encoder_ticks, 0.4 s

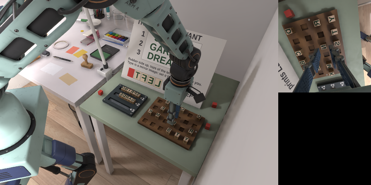R joints 7 48 21 99 -25 39 -107, 538 71 65, 0 -1 -100, -71 -70 1, 28. Torso joints 355. Base. Camera 316 -364 673, 14 69 -71, 98 -21 -1
2133,2589,2287,3170,1758,2490,829,28,355,0,0,2048

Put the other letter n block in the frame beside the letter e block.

2129,2593,2282,3170,1755,2484,833,29,355,0,0,2048
